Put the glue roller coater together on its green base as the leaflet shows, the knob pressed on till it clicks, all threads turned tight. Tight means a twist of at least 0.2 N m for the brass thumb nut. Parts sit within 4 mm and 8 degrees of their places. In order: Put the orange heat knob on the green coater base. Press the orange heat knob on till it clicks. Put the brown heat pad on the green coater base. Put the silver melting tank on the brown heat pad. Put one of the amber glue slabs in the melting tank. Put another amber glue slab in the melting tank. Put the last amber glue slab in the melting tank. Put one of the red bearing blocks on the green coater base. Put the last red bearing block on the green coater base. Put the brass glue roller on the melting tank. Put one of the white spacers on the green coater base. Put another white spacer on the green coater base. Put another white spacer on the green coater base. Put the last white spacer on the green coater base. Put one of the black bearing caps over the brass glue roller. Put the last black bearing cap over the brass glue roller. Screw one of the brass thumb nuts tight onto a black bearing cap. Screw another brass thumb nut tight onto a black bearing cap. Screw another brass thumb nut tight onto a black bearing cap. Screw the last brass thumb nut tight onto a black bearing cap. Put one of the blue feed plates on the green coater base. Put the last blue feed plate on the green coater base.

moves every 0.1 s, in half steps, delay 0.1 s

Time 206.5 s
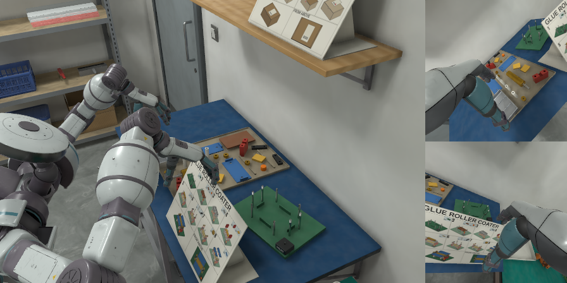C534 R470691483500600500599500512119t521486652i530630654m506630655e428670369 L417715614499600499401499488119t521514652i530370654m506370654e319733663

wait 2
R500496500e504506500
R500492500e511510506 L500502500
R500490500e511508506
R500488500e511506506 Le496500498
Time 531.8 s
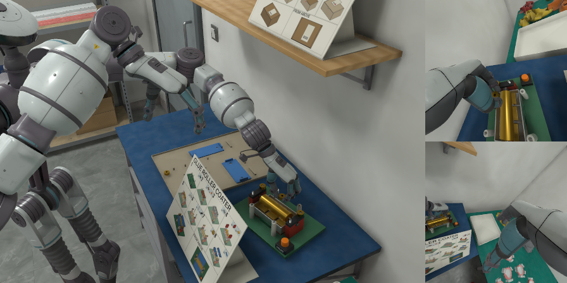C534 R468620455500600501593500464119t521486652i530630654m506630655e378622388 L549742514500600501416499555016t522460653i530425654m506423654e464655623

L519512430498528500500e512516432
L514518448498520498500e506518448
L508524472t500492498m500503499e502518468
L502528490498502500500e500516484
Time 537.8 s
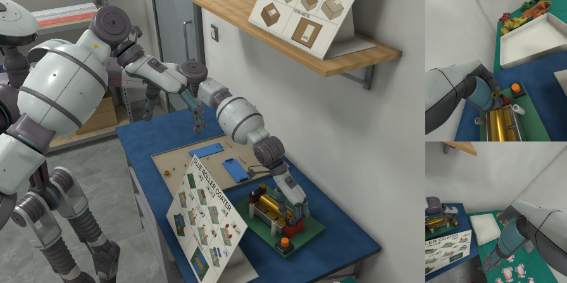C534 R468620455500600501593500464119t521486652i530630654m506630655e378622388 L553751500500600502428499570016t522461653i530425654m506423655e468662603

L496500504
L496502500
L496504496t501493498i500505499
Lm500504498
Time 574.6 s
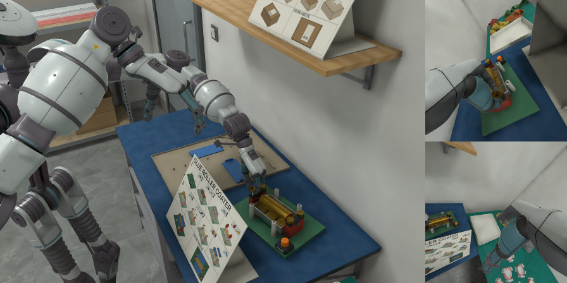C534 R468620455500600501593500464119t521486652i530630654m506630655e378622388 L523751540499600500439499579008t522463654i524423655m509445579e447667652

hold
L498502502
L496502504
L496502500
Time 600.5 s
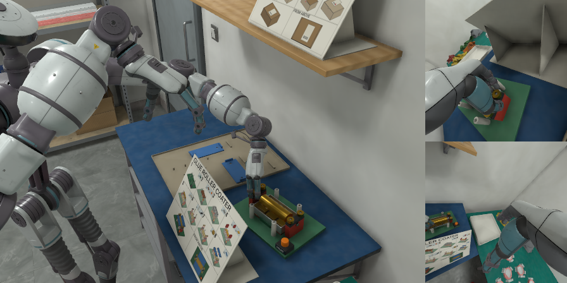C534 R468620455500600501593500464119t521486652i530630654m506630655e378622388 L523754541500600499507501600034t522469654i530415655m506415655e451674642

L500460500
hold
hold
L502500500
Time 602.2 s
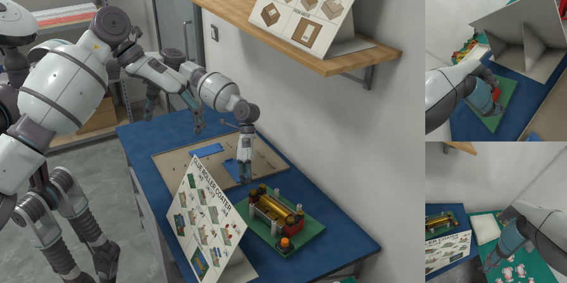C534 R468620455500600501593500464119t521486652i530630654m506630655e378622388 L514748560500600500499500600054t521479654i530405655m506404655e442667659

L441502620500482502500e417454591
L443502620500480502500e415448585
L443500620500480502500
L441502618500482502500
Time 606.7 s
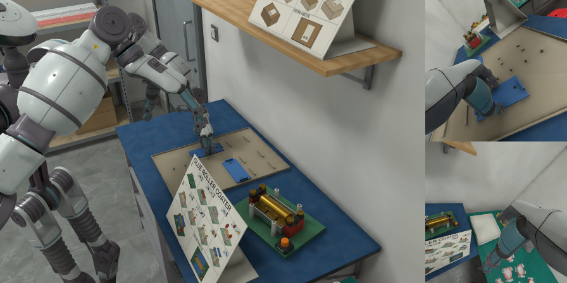C534 R468620455500600501593500464119t521486652i530630654m506630655e378622388 L472774645500600500458501591044t521476653i530406655m506416653e394637698

hold
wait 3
Lt503479495i500517496m500498500
L500502500t502492498i500507498m500491501
L500500500t501505500i500497500m500483502
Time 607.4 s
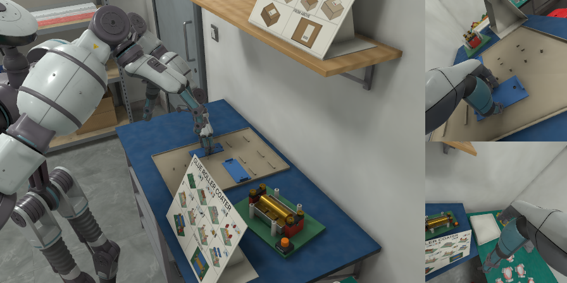C534 R468620455500600501593500464119t521486652i530630654m506630655e378622388 L472774645500600500458500591043t520475653i530406655m506417652e394637698

L502496500t501511500i500493500m500484502
Lt501512500i500492500m500488501
L500498498t500507500i500495500
Lt500502500i500499500m500499500
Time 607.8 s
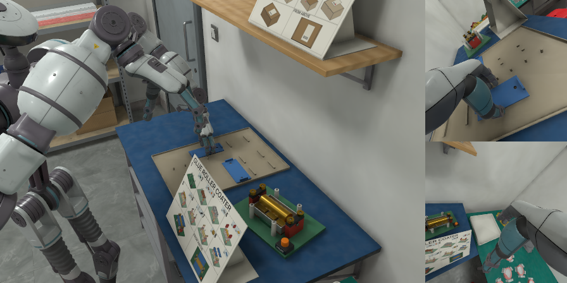C534 R468620455500600501593500464119t521486652i530630654m506630655e378622388 L472773645500600500459500591066t521485653i530399655m506399654e394637698

hold
hold
L502500498
L500502498
L500504500
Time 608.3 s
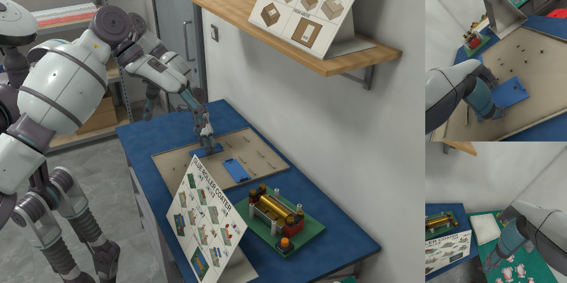C534 R468620455500600501593500464119t521486652i530630654m506630655e378622388 L472773644500600500459500591067t521486653i530398655m506399654e394637698

L500506500
L500506500
hold
hold
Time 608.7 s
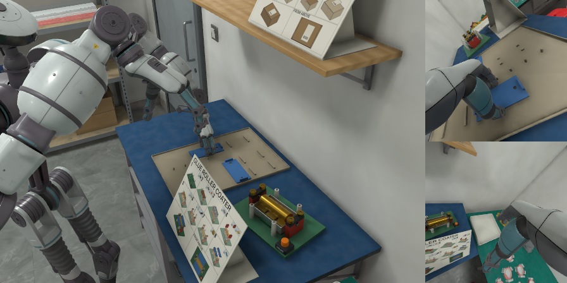C534 R468620455500600501593500464119t521486652i530630654m506630655e378622388 L472775644500600500459500591067t521486653i530398655m506399654e394637697

hold
Lt500496500i500503500m500503500
Lt500492500i500507500m500507500
Lt500489500i500510500m500510500
Lt500499500i500501500m500501500
Lt501494499i500503499m500502499
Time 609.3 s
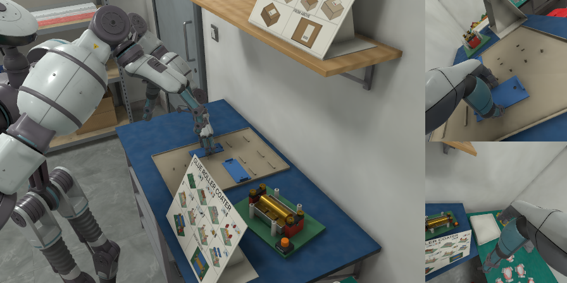C534 R468620455500600501593500464119t521486652i530630654m506630655e378622388 L472774644500600500459500591055t521480653i530405655m506403655e394637697

Lt501495499i500503499m500502499
Lt501494499
Lt501494500i500503500m500504500
Lt501493499m500504499
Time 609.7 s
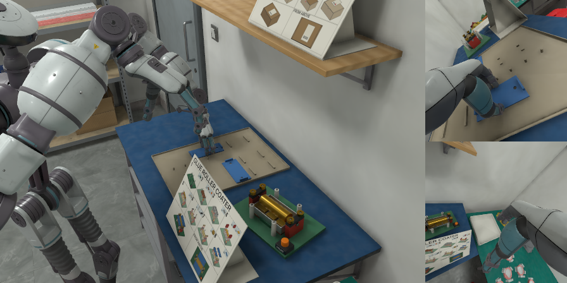C534 R468620455500600501593500464119t521486652i530630654m506630655e378622388 L472774644500600500459500591052t521477653i530407654m506403655e394637697

Lt501492499i500504499
Lt501491499i500505499m500505499
Lt501490499
Lt501489498i500506499
hold
Lt501487498i500507499m500506499
hold
Lt501485498i500508499m500507499
hold
L500500500t502483497i500510498
L500496500
L500484500t502481496i500511498m500508498
L500466502
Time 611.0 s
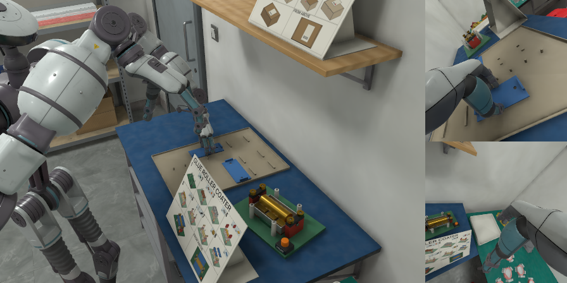C534 R468620455500600501593500464119t521486652i530630654m506630655e378622388 L472774644500600500459500591051t521477653i530407654m506403655e394637698

L500450500t502479496i500512498
L498438500
L502432498e468474510
L504428494
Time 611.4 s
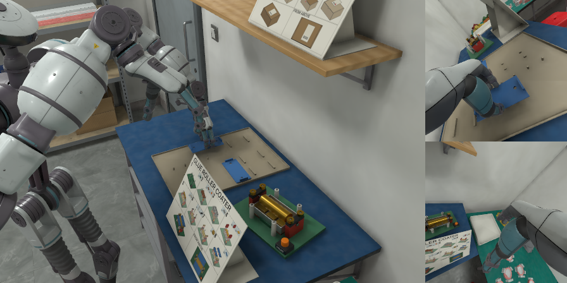C534 R468620455500600501593500464119t521486652i530630654m506630655e378622388 L472762645500600500459500591051t521477653i530407654m506403655e390632699

L510430488500498500500
L512434482500494500500
L524442468500488500500
L536456454500482500500
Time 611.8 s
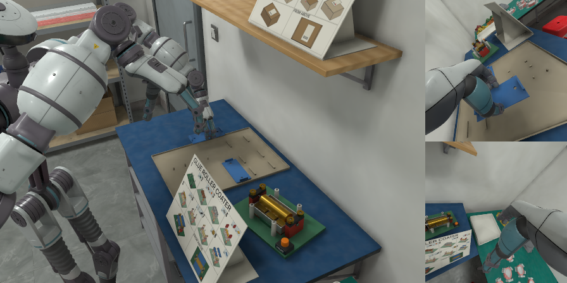C534 R468620455500600501593500464119t521486652i530630654m506630655e377622388 L475747641501600500455500590051t521477653i530407654m506403655e384626700

L544474440498478502500
L550488432498472500500
L553496430500470500500
L550498432500470500500
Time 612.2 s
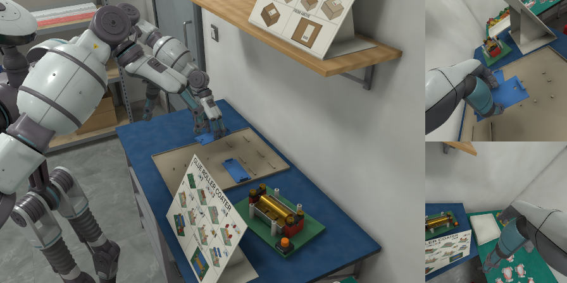C534 R468620455500600501593500464119t521486652i530630654m506630655e377622388 L485743628499600500440500580051t521477653i530407654m506403655e389626699

L548498436500472498500
L546498436500470498500
L546498436500468498500
L550500434500466498500
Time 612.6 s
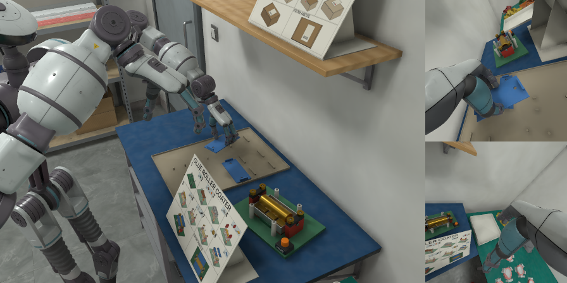C534 R468620455500600501593500464119t521486652i530630654m506630655e377622388 L495743615499600500423499564051t521477653i530407654m506403655e398634696

L557500426500464498500
L561500420500460498500
L563498418500456498500
L563498420500456498500e570576447
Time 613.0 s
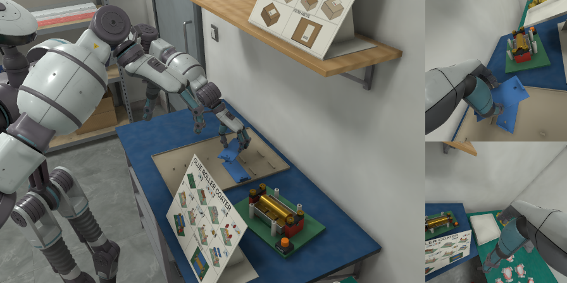C534 R468620455500600501593500464119t521486652i530630654m506630655e377622388 L508743599499600500408499540051t521477653i530408654m506403655e408648690

L563498420500456498500e572578437
L563500418502456500500e575578427
L563496418502458498500e575574415
L561500418502458498500e575570407
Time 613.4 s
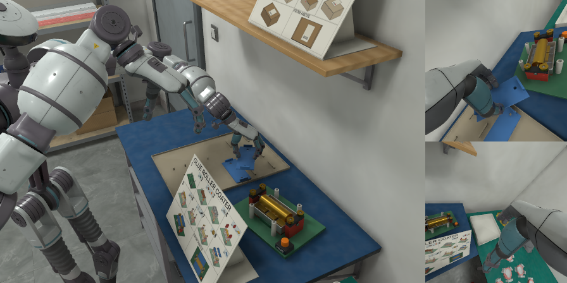C534 R468619455500600501593500464119t521486652i530630654m506630655e378622388 L522742582500600499400500508051t521477653i530408654m506403655e424665677

L561504418502458500500e575566397
L563502418502458500500e573558389
L563500418502460500500
L559500418502462500500
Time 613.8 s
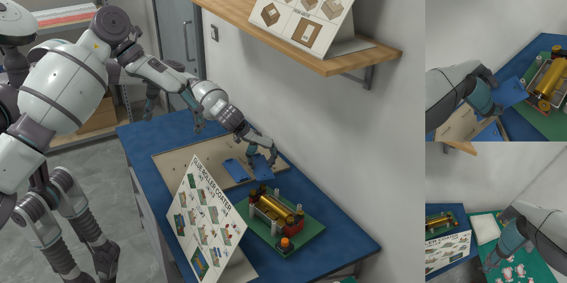C534 R468619455500600501593500464119t521486652i530630654m506630655e378622388 L535743564500600499403500477051t521477653i530408654m506403655e439679656

L557500420502464500500
L557500424502468498500
L553500430502472498500e545510388
L544502438502476500500e537502398
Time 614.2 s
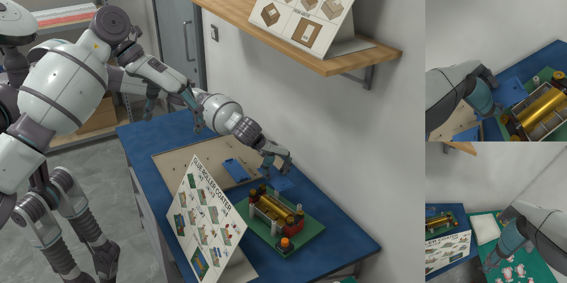C534 R468620455500600501593500464119t521486652i530630654m506630655e378622388 L548743548500600499412500452051t521477653i530408654m506403655e451687630

L538504448502480500500e527500412
L530508458502484500500
L524514468502488500500
L516518476502492498500
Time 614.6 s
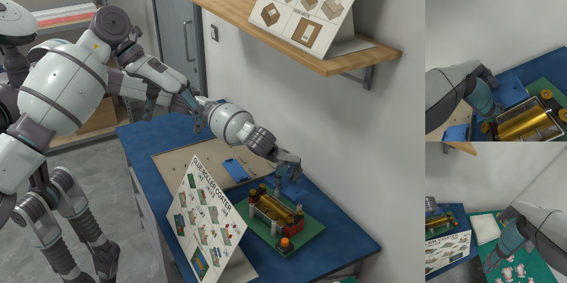C534 R468620455500600501593500464119t521486652i530630654m506630655e378622388 L556744537499600500420499440051t521477653i530408654m506403655e458687611

L510520486
L504518496
hold
L498502500
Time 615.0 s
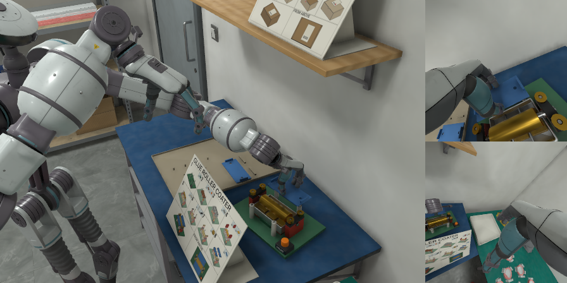C534 R468620455500600501593500464119t521486652i530630654m506630655e378622388 L558748535500600501421501438051t521477653i530408654m506403655e458688604

hold
hold
hold
hold
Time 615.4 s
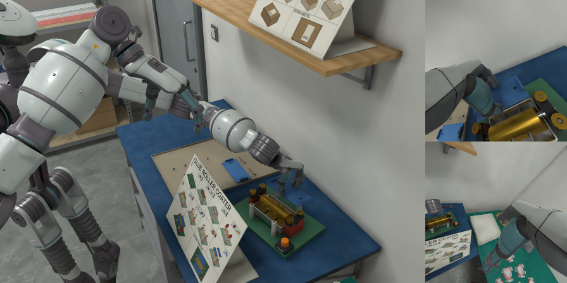C534 R468620455500600501593500464119t521486652i530630654m506630655e378622388 L558749535500600501421501438051t521477653i530408654m506403655e458689604

hold
L500504498
L498508496500498502500
L498510496
L498508496502498502500
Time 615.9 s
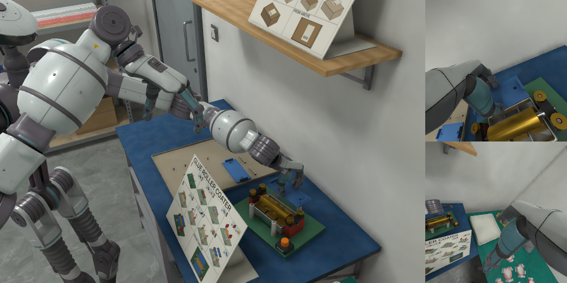C534 R468620455500600501593500464119t521486652i530630654m506630655e378622388 L558750535500600501422500438051t521477653i530408654m506403655e458689603

L498510496
L498510496
L498510498
L500510498
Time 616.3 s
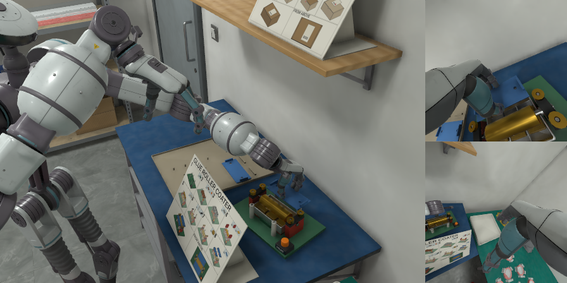C534 R468620455500600501593500464119t521486652i530630654m506630655e378622388 L557752534499600502422500437051t521477653i530408654m506403655e458690601

L500510500
L500508500
L500508500
L500506500
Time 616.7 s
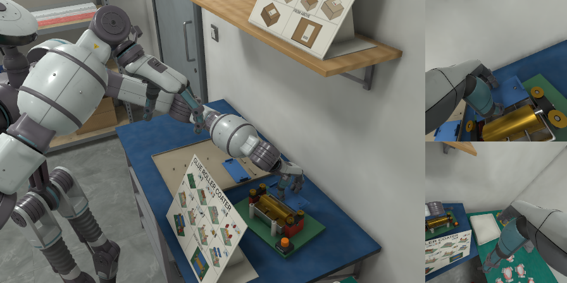C534 R468620455500600501593500464119t521486652i530630654m506630655e378622388 L557754534499600502422500437051t521477653i530408654m506403655e458691601

hold
L500498500
hold
hold
hold
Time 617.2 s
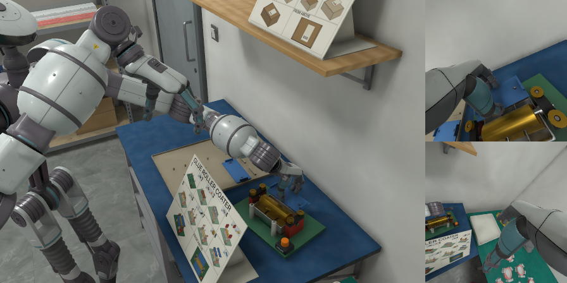C534 R468620455500600501593500464119t521486652i530630654m506630655e378622388 L557755534499600502422500437051t521477653i530408654m506403655e458691601

hold
hold
L498500500t502481496i500511498
Lt501489498i500506499m500505499
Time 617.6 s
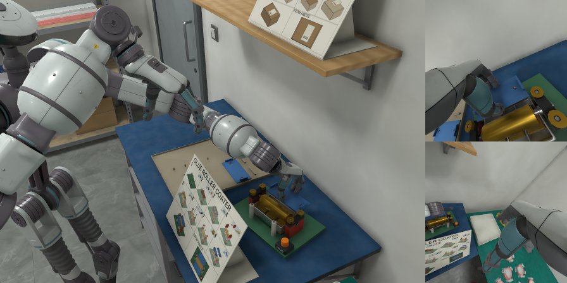C534 R468620455500600501593500464119t521486652i530630654m506630655e378622388 L557755534499600502422500437051t521477653i530408654m506403655e458691601

Lt501499500i500499500m500501500
L500500500t500504500i500495500m500499500
Lt500505500i500495500
Lt500505500
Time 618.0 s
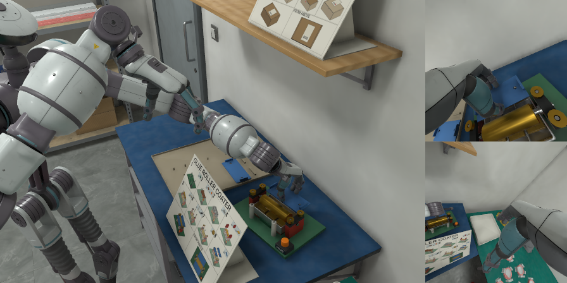C534 R468620455500600501593500464119t521486652i530630654m506630655e378622388 L557755534499600502422500437053t521478653i530406654m506403655e458691601

Lt500502500
hold
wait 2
L498492502
L496472506
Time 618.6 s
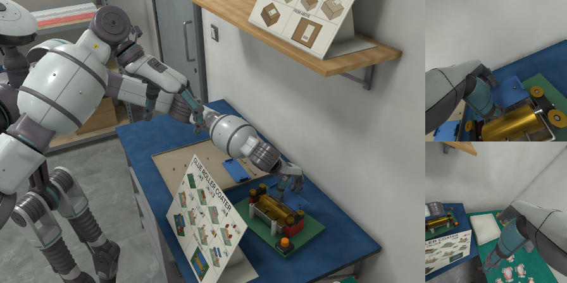C534 R468620455500600501593500464119t521486652i530630654m506630655e378622388 L557755534499600502422500437059t521482653i530403654m506402655e458691601

L488460520500502500500
L472468544500504500500
L453484570500506500500
L439494588500510500500e467498620
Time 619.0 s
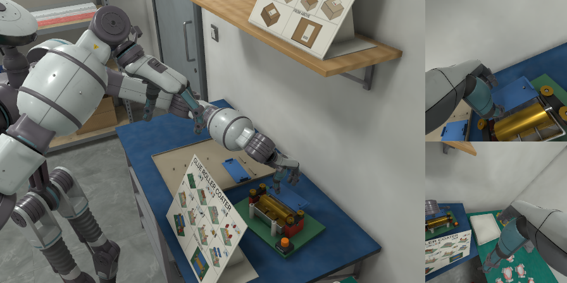C534 R468620455500600501593500464119t521486652i530630654m506630655e378622388 L553748540499600502421501439059t521482653i530403654m506402655e457690609

L433498602498512502500e457490634
L427500607498512502500e449484636
L427498605500512502500e443476632
L427500605500514502500e437468626
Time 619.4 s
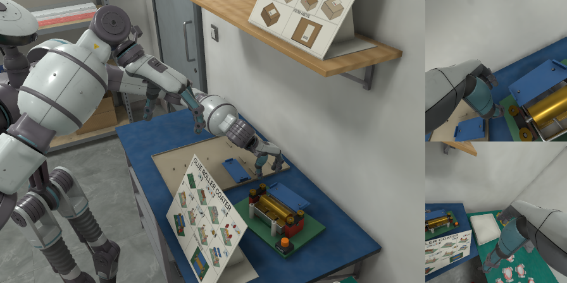C534 R468620455500600501593500464119t521486652i530630654m506630655e378622388 L538748561500600501416501446059t521482653i530403654m506402655e448689636

L427500605498514502500e433458622
L427500605498512502500e429448617
L429504603500512502500e429440605
L435508596500510502500e433438592
